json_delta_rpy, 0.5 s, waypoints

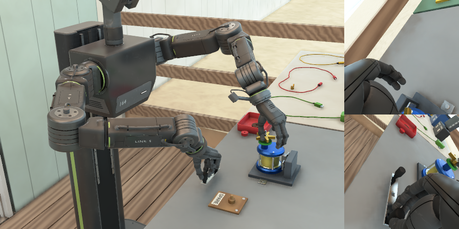R 507 -171 59, 0 0 -100, 16 99 0, 10, tips 13 27 104, 20 49 105, 5 50 105, -9 36 47, -18 35 42. L 638 -12 132, 0 0 -100, -96 27 0, 47, tips 11 -12 104, 20 -73 106, 6 -72 106, -8 -34 55, -18 -33 50. Base. Camera 1043 -1106 720, -52 76 -40, 83 55 -3

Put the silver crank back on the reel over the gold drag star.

{"right": {"position": {"x": -0.7, "y": 0.9, "z": 0.8}, "grip": 0.00, "thumb": {"thumb_x": 0.0, "thumb_y": 11.0, "thumb_z": -3.0}, "index": {"index_x": -0.6, "index_y": -6.0, "index_z": -2.8}, "middle": {"middle_x": 0.5, "middle_y": -6.9, "middle_z": -3.4}, "ring": {"ring_x": -0.2, "ring_y": 0.2, "ring_z": -0.3}, "little": {"little_x": 0.3, "little_y": 0.0, "little_z": 0.0}}, "left": {"position": {"x": 17.5, "y": 36.4, "z": -0.9}, "rotation": {"roll": -0.1, "pitch": 0.1, "yaw": 0.2}, "grip": 0.70, "thumb": {"thumb_x": 2.6, "thumb_y": 9.0, "thumb_z": 0.2}, "index": {"index_x": 0.0, "index_y": -0.2, "index_z": 0.0}, "middle": {"middle_x": 0.0, "middle_y": -0.2, "middle_z": 0.0}, "little": {"little_x": 0.2, "little_y": 0.0, "little_z": 0.1}}, "base": {"forward": 0.0, "left": -0.1, "turn_left": 0.0}}
